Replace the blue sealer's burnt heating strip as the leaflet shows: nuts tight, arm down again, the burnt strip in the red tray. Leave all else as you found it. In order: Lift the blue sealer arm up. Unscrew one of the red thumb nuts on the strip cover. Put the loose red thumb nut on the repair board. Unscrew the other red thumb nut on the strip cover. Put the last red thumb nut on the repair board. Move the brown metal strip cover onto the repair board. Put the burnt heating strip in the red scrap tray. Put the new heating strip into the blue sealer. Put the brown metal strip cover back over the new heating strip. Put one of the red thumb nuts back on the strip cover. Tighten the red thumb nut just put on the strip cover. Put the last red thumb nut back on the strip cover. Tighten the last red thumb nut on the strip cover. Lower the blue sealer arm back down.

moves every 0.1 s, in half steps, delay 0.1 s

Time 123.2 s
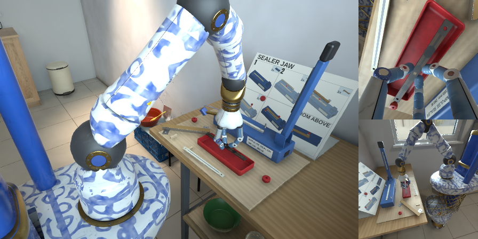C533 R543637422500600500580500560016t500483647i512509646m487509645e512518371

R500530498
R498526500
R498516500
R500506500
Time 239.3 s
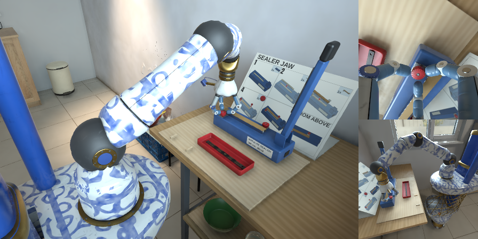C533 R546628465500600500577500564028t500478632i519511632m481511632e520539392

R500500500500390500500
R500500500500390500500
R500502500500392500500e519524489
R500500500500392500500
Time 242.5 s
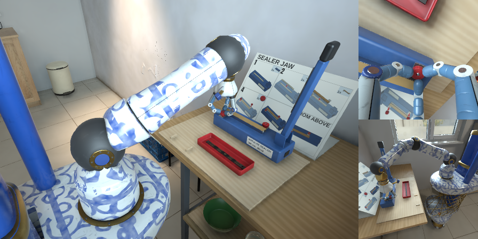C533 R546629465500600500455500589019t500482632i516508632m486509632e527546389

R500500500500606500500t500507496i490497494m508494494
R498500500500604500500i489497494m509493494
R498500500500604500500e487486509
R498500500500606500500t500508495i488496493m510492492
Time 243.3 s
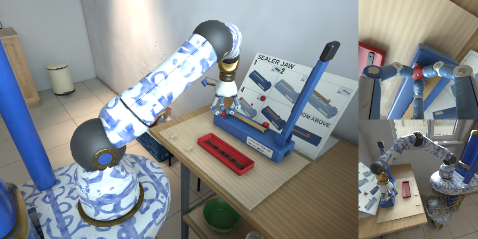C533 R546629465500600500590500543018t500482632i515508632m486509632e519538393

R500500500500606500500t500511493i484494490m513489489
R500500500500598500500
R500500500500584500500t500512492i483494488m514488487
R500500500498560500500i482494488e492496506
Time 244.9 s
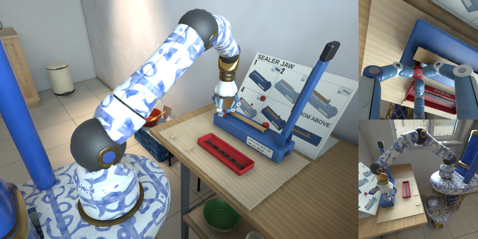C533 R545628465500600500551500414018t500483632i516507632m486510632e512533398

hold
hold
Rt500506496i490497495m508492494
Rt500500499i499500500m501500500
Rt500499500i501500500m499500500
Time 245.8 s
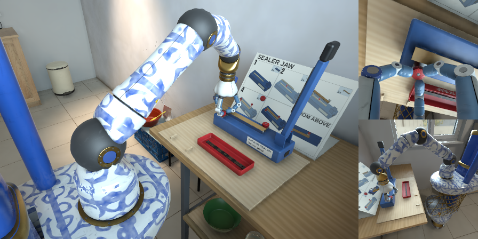C533 R545629465500600500546500411022t500481632i518508632m485511632e511533399

Rt500487502i511508503m487506503
Rt500489504i509507504m489505504
hold
Ri504504502
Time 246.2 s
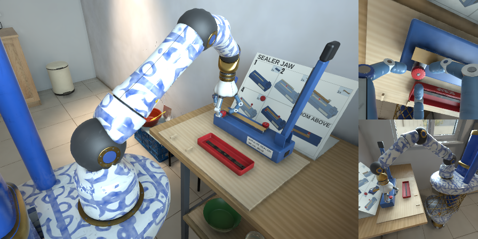C533 R545628465500600500546500411047t500467634i527514634m473517635e511533399

Ri504504503
Ri505504502m499500500
Ri505504503
R502496500i505504503
R502482500i505504503
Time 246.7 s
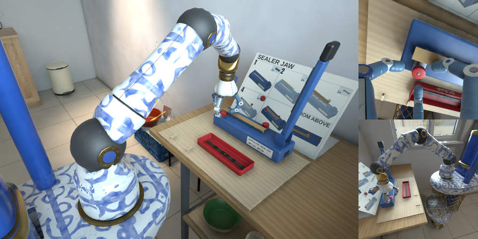C533 R545628465500600500546500411053t500465636i529517635m470518636e511533399

R502462496502494500500
R503442486504486498500i499499499e496470470
R510426471508466496500i498498498
R515418455513440491500
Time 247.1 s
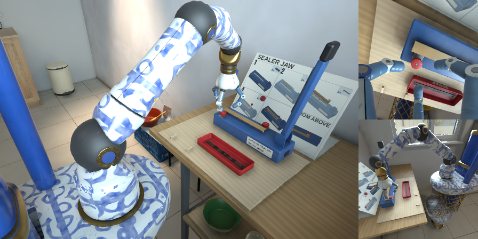C533 R546619463501600502553501415056t500465636i533519637m470518636e510529395

R519412443515424487500i498499499
R520412439515420483500i499499500
R520414441513420481500
R520412439513420479500e474456409
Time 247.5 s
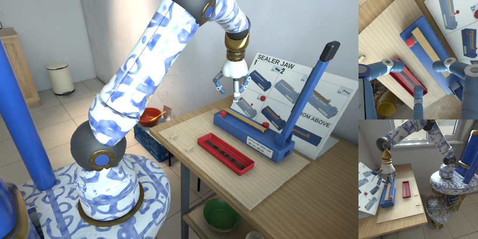C533 R550600451508598516590500457054t500465636i531518636m470518636e506515377

R520412439511422475500e469462412
R522412439510422471500
R522412441508422469500
R520414439506424468500
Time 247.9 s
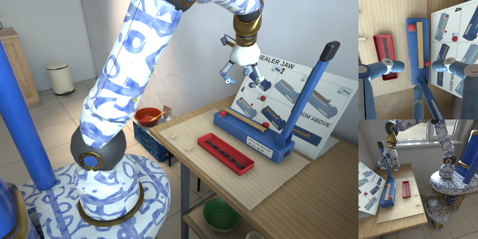C533 R555580438515594530597480514054t500465636i531518636m470518636e498506358

R522414439506426464500e456482437
R522412439506426462500e462488436
R524414440505428458500e472496436
R529420442503428456500e488506429
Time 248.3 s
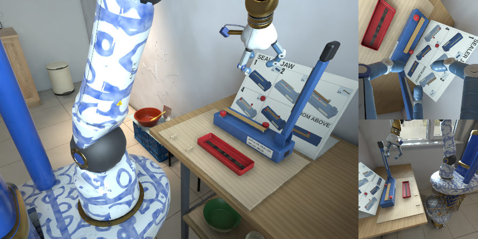C533 R559561425520588543566455560054t500465636i531518636m470518636e488502345

R535428442501430452500e509518421
R543434443501432450500
R553442443501436448500
R567452442501438444500
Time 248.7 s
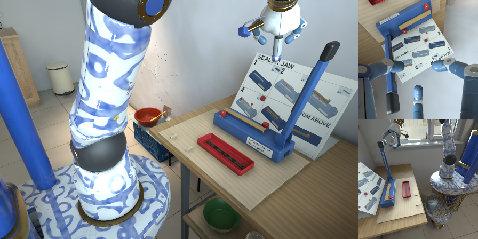C533 R567546413525579556508441580054t500465636i531518636m470518636e488505329

R581464443498438442500
R591476446496442440500
R587486455496450442500
R570490464497462452500
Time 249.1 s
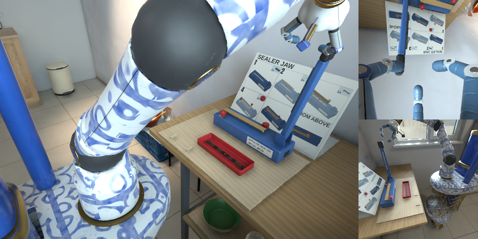C533 R585539401530568567449452572054t500465636i531518636m470518636e502518315

R545492475500476468500
R519496489499490484500
hold
hold
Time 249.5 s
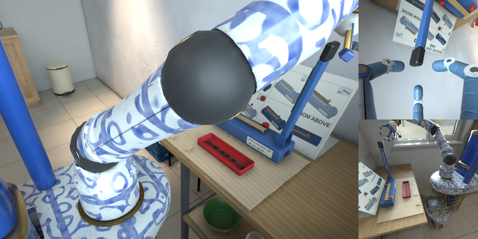C533 R593538397532563571430466562054t500465636i531518636m470518636e509526311

hold
R505512516
R512524531
R514528537
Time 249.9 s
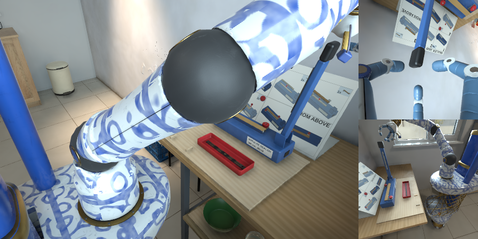C533 R594539399532563571430466563054t500465636i531518636m470518636e509526312

R514528535
R512524531502500500500
R512524529
R512522525500500500500
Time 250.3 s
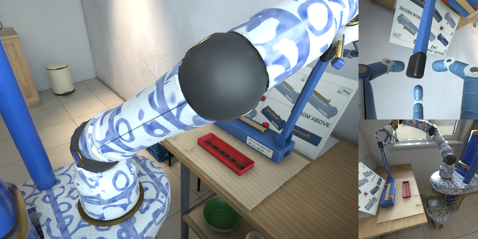C533 R597545407532563571430465562054t500465636i531518636m470518636e514528315

R509520523
R507512516
R502504504
hold
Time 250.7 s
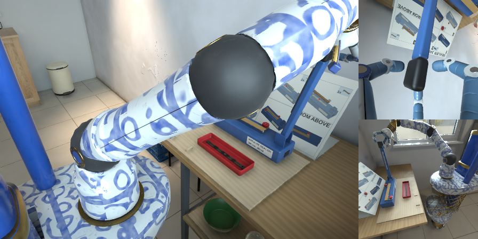C533 R599549411532563571430465562054t500465636i531518636m470518636e516529318

hold
Rt500502498i497499497m502499497
Rt500508496i493496496m507496496
Rt500511497i490494497m510494497
Ri491494499m509494499
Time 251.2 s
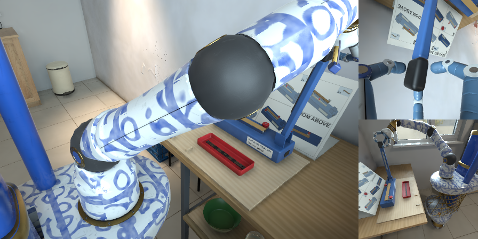C533 R599549411532563571430465563044t500470633i526515633m474515633e516529318

Rt500505500i495497500m505497500
Rt500491503i495497500m505497500
Rt500493500i498499498m502499498
Rt500497499i496497497m504497497
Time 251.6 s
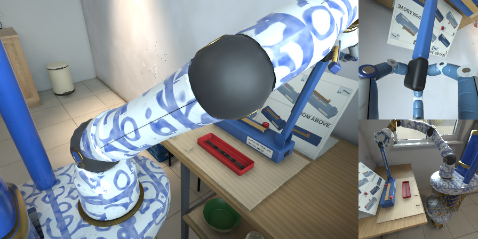C533 R599549411532563571430465563032t500471635i519511633m481511633e516529318

Rt500509495i490494495m510494495
hold
hold
R500500498t500506498i494495497m506495497
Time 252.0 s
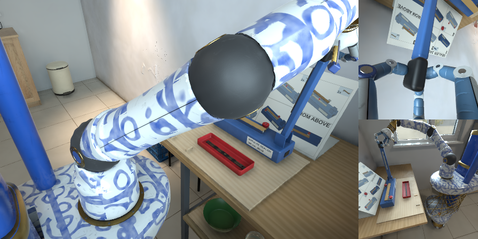C533 R599549411532563571430465563022t500473632i512509631m488509631e516529318

hold
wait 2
R480498525492500493500
R457496555481500485500
R439496578473500480500
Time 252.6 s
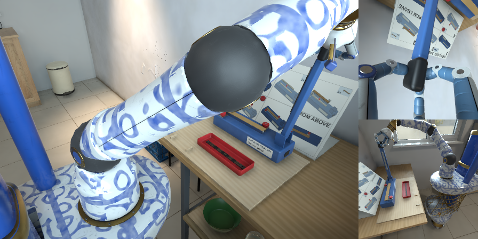C533 R596549414535565568429471564020t500473633i511509631m489509631e515527319

R431502586469500478500
R429512590466500476500e451436581
R431520590466500476500
R431530588466498476500
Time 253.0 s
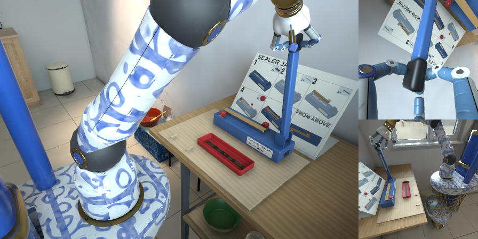C533 R583550432547572551427500568020t500473632i510509631m489509631e505512333

R433538586466498476500
R437544582466500476500
R439550578468500476500e487496589
R440558574468500476500e507512586
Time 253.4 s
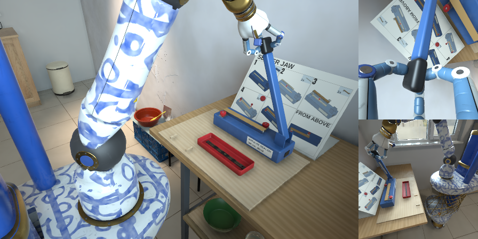C533 R569558450560573533429530564020t500473632i510509630m490509631e496505355

R442566572466500474500e518524593
R446574567466500474500
R450580563468500476500
R454586559468500476500
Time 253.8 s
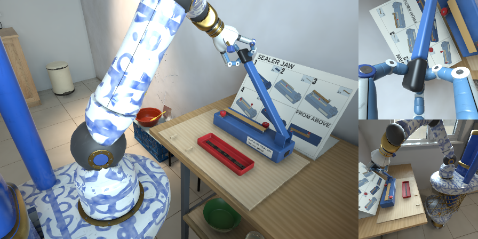C533 R558573465574566515438558553020t500473633i510509630m490509631e499509375

R457592553466498476500
R461598546466498474500e505578610
R466602540466500474500
R472606534466500476500
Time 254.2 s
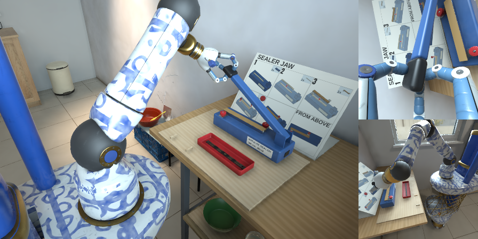C533 R550592475585553500450579536020t500473633i510509631m490509631e501523398

R476610528466500476500
R483606519468498476500e479602581
R487598513473498478500e480600565
R492574506479500483500
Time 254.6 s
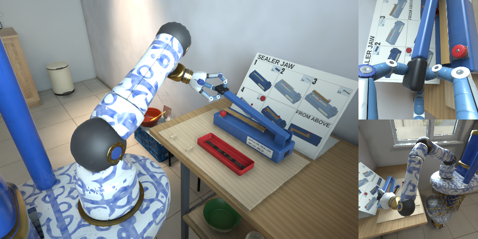C533 R546614480593535489466593515020t500473633i510509631m490509631e497544418

R494552502485500491500
R496536500490500495500
R496528498492500494500
R496516498
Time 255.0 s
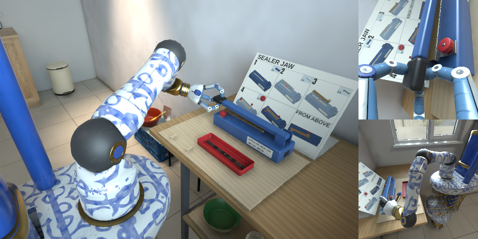C533 R546624481595526486474596505020t500473633i510509631m490508631e494557426

hold
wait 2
Rt500504499i500497500m500498500
R498502500t500493508i514506510m486506510
Rt500478513i529514514m471514514
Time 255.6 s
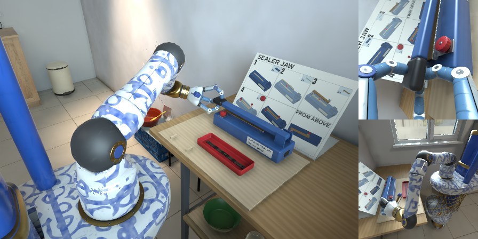C533 R545626481596525486475597504021t500472634i511509632m489509632e493559427

Rt500471512i535518512m466518512
Rt500478505i535521506m472515506
Ri529521501
Ri525519498
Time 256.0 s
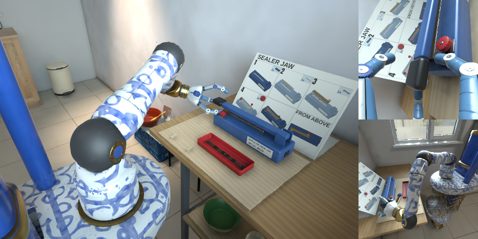C533 R545625481596525486475597503089t500444647i545518647m454527646e493559427

Ri520521497m498501500
Ri520522496
Ri520524495
R488504497i521525495
R462498500i523523494
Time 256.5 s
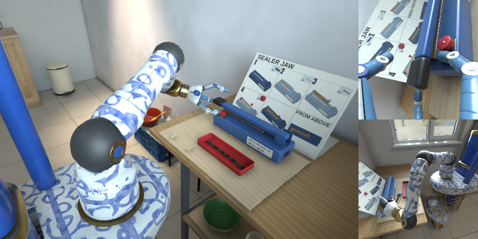C533 R545625482596525486475597503096t500442646i548521647m450529646e493559427

R440490504502500500500i520523494
R428480506
R432462508i496503500e472482506
R436444508i485488503e466468502
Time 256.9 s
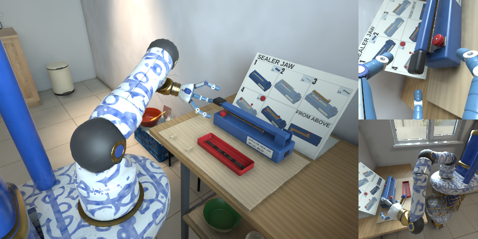C533 R532621483596525486475597503115t500442646i569545642m450529646e486555428

R440432508i484486504e454454499
R442424510i489490502e444448495
R450430507e453458493
R460444504e466470494
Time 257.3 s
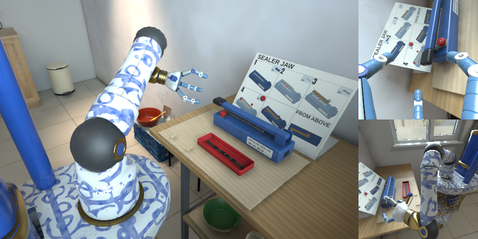C533 R521608485596526486475597503102t500442646i553531646m450529646e478547428

R476464503e476480495
R490484503
hold
hold
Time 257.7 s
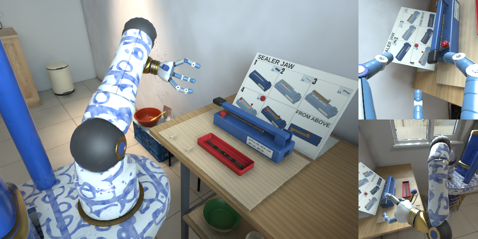C533 R515600486596526486475597503100t500442646i551530646m450529646e473542426

hold
hold
hold
hold
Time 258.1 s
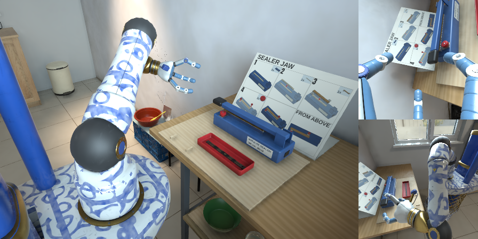C533 R515600486596526486475597503100t500442646i551530646m450529646e473543427

hold
hold
hold
hold
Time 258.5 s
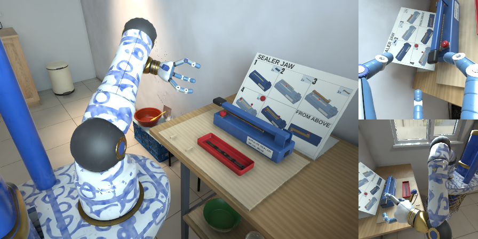C533 R515600486596526486475597503100t500442646i551530646m450529646e473543427

done
